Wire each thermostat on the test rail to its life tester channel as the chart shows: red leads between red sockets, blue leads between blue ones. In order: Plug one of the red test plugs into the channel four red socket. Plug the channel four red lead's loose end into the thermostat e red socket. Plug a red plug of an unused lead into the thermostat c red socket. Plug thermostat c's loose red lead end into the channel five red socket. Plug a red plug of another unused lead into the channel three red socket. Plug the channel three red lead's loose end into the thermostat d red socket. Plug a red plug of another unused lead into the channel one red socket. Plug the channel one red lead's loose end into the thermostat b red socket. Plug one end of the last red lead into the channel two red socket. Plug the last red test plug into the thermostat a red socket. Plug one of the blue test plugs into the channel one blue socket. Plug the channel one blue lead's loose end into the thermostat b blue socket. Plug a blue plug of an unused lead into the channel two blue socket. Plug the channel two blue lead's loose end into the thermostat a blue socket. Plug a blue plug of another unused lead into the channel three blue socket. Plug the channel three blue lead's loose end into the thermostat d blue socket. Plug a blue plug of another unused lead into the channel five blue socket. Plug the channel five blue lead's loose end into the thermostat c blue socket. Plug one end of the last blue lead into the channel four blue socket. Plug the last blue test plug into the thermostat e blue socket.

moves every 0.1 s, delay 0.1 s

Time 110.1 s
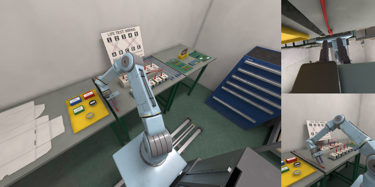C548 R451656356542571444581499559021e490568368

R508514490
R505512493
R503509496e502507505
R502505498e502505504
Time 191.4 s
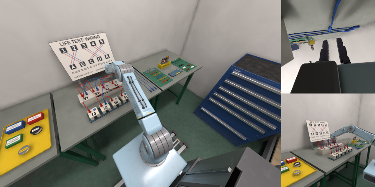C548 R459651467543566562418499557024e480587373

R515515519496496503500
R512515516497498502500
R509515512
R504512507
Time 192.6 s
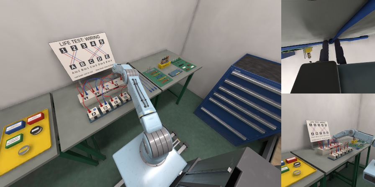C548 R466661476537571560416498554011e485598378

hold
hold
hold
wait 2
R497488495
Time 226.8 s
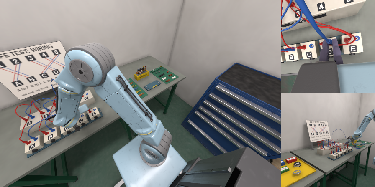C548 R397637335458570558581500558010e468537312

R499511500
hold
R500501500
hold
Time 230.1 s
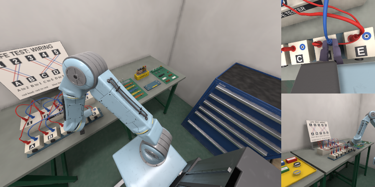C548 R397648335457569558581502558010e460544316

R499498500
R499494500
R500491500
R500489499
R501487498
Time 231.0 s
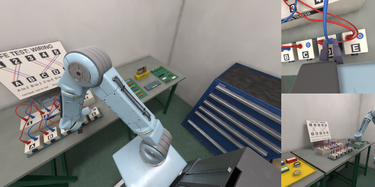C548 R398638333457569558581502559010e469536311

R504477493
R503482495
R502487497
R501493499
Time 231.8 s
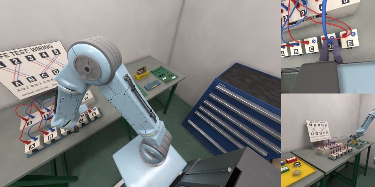C548 R400628330457569558581502558010e476531307

hold
hold
R498504503
R495508507
R493513510
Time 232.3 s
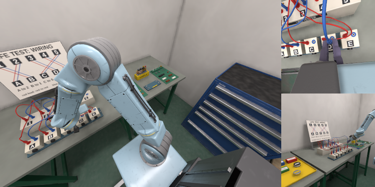C548 R399629332457569558581502559010e474532309

R493517510
R493520509
R495520507
R497520504
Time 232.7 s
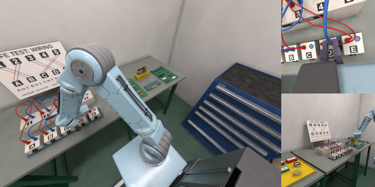C548 R396638335457569558581502558010e467538313

R499518502
R500514499
R502510498
R503506496
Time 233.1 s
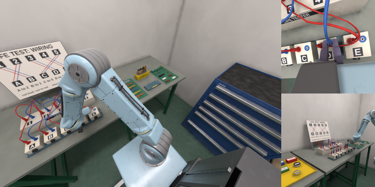C548 R396644336457569558581502559010e463541315

R504503494
R505501493
R506500493
R505500493
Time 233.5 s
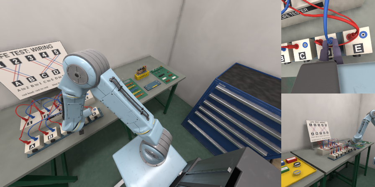C548 R398645333457569558581502558010e463541314

R503500494
R502500497
hold
hold
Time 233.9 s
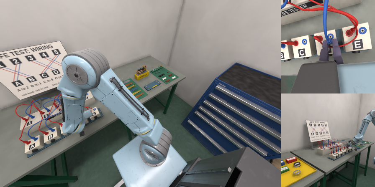C548 R399645331457569558581502558010e463541314

hold
R498500503
R495500506
R495500507
R495499506
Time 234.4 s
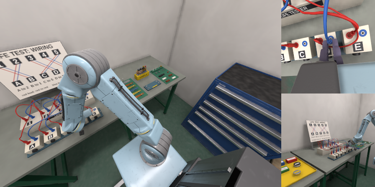C548 R398645333457569558581502559010e463541315

R496499505
R498500504
R499502502
R499505500
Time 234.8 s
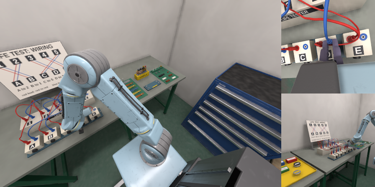C548 R397645335457569558581502559010e463542315

R500507500
R501507500
R500506500
hold
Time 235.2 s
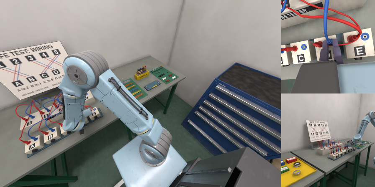C548 R397647335457569558581502558010e461543316

hold
R500502500
hold
R500504500
R500507500
R500510500
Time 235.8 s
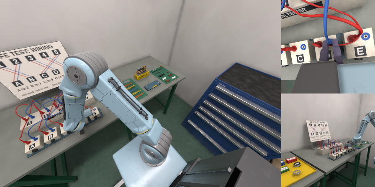C548 R397648335456568558581502558010e460544316

R500512500
hold
R500505500
R500502500
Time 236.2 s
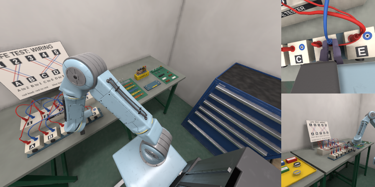C548 R397649335456568559581502558010e459545317

R500499500
R500498500
hold
hold
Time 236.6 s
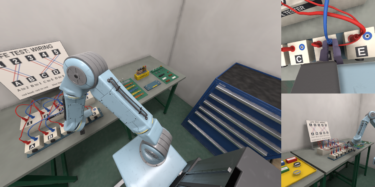C548 R397649335457569558581502559010e460544317

R500498500500500500510
hold
hold
hold
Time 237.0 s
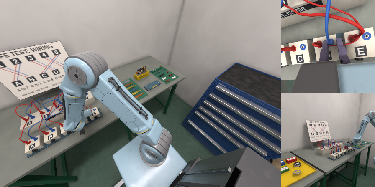C548 R397648335457569558581502559021e461544317

R501496497
R503488493
R504477490
R505466491
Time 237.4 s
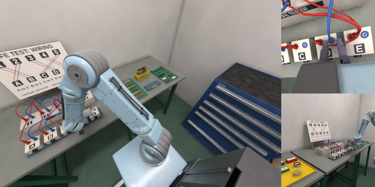C548 R398643332457569558581502558021e464540314

R504456493
R503447496
R502441498
R502438501498500499500
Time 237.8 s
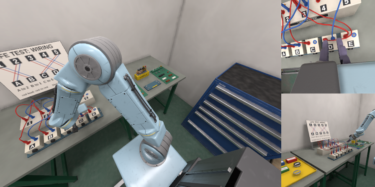C548 R399620330457569558581502559021e480528306

R506446506495500496500
R513461513492500494500
R518471517490500492500
R521478520488500491500
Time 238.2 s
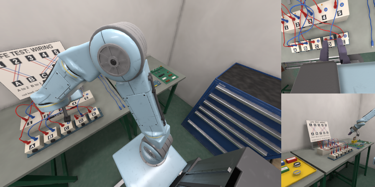C548 R405601335463579550581502558021e495523302

R525490522485500490500
R529498526483500488500
R532503529482500486500
R534509529479499484500
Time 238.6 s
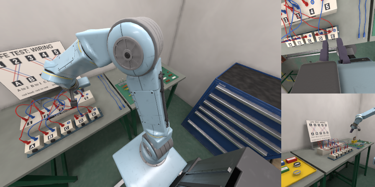C548 R417598346478593529582502558021e500522307

R536516531475499482500
R535522530474500482500
R534527527474500481500
R532532525475500481500
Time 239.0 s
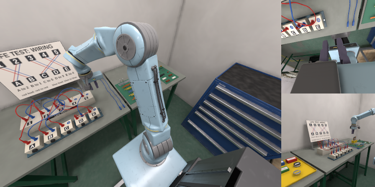C548 R432607358504600491582502558021e498529326

R530537524475500481500
R529542523475500480500e484543558
R526546520476500482500
R521550515480500485500
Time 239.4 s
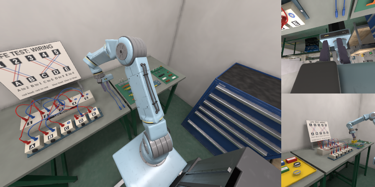C548 R444624368530585456582501557021e491547350

R516551507484500488500
R512546498490500492500
R511536492495499495500
R509526489
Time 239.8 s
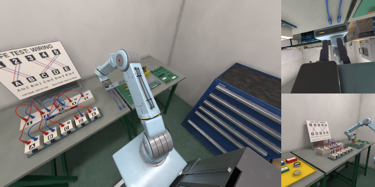C548 R451646368541571442582500557021e486562361

R506517492
R503507496
R501502499
hold
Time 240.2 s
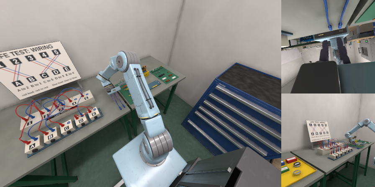C548 R452649366541571442582499557021e486562362

hold
R505507494
R510515487
R512518484e506502504
R511518484
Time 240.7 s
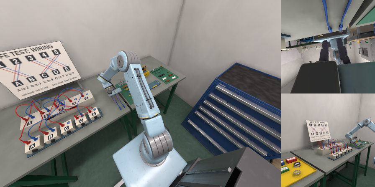C548 R455653363541571443582499557021e487563363

R509516487
R507514490
R505512494500499500500
R503508496
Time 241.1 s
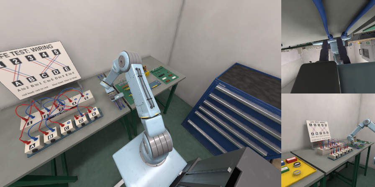C548 R459660357541571443582499558021e488564364

R501504498
hold
R500501500500500500479
hold
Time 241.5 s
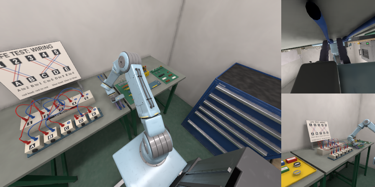C548 R459661357541571443581499558021e488564364

hold
hold
hold
hold
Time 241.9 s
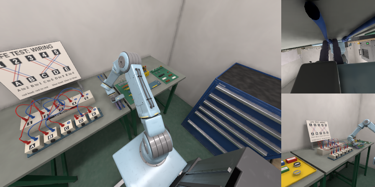C548 R459661357541571443581499558010e488564364

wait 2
R501488498
R503473496
R504459495502500500500
R503453494505500500500
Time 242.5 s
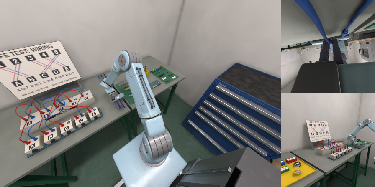C548 R460653355541571443581499558010e490556359

R500449488509499500500e513458464
R495446481513499500500e512455454
R488451472518498501500e506457445
R481458464521497501500
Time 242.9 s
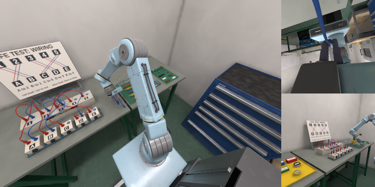C548 R459631349541580456581490558010e495537339

R476465460523497502500
R472469459524495503500
R468470463524494505500
R462469473523493507500
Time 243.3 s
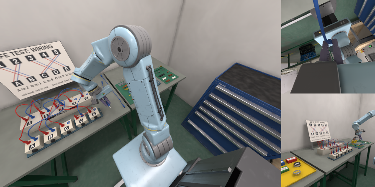C548 R448615332540591490578472556010e494526315

R457470497522492510500
R453474521521491512500
R455480540519492515500
R457484549518492518500
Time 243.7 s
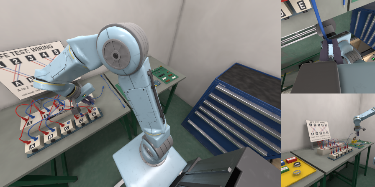C548 R429603333524594525576466555010e491525309

R458486553516492521500e499503512
R458487554514493522500
R460489553511494522500
R459492552510495522500
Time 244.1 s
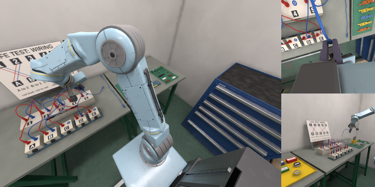C548 R410597355492588547579477557010e490527315

R461501552509497521500
R464513547507498519500
R474530535505499515500e484517523
R485544522504500511500e482516517
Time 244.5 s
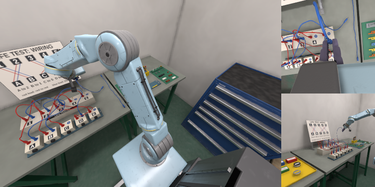C548 R393599376465575556581494558010e483534325

R493552512503500507500
R498554504501499503500
R501549501
R502541501
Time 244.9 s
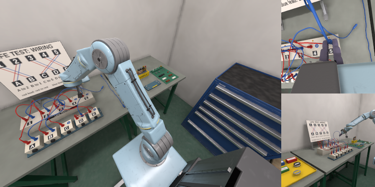C548 R390620380458570558581499559010e474540329

R501530500
R501521500
R501512500
hold
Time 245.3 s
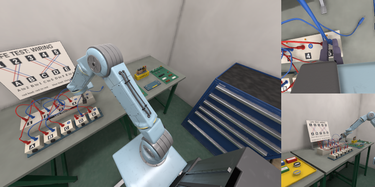C548 R390632380458570558581499559010e470544331

hold
hold
hold
hold
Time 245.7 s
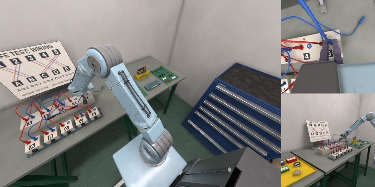C548 R390633380458570558581499559010e470544331

hold
hold
hold
R501506501500501501500
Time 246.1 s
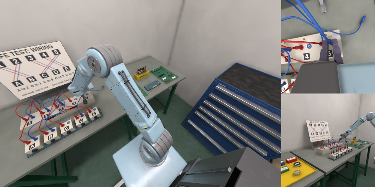C548 R390632380458570558581499559010e470544331

R501511501499501502500
R500512501
R500509501
R501508500
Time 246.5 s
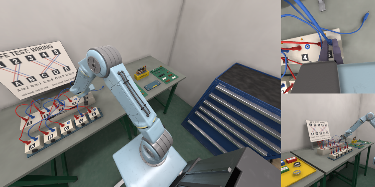C548 R390637381458570558581501558010e469546333

R501507500
R500507500
R500507500
R500506500
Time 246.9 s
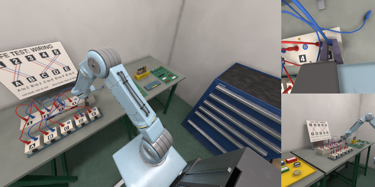C548 R391639381458570558581501558010e468547334

hold
hold
hold
hold
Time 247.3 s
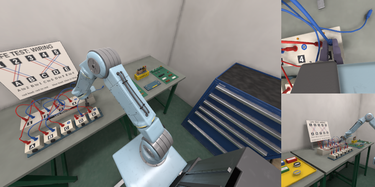C548 R390640381458570558581501558010e468548334

R500504500
R500507500
R500510500
R500512500
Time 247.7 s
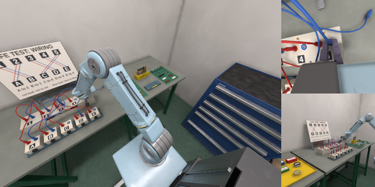C548 R390641381457569558581501558010e467548335

hold
R500506500
R500502500
R500499500
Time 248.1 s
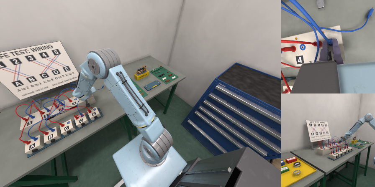C548 R390642381457569559581501558010e467549335

R500498500
hold
hold
R501498500500500500510
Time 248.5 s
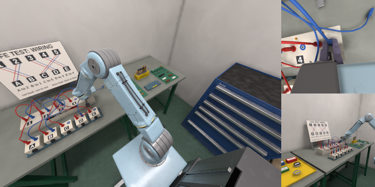C548 R391642381458570558581501558010e468548335

hold
hold
hold
R501496498
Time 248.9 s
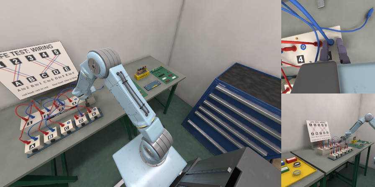C548 R391641381458570558581501558021e468548335

R503488493
R504477490
R505466490
R504457493
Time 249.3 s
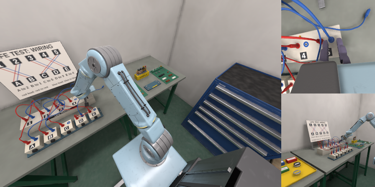C548 R392634378458570558581501558021e472542330

R503447496
R502442500
R501441506
R501449513502498496500
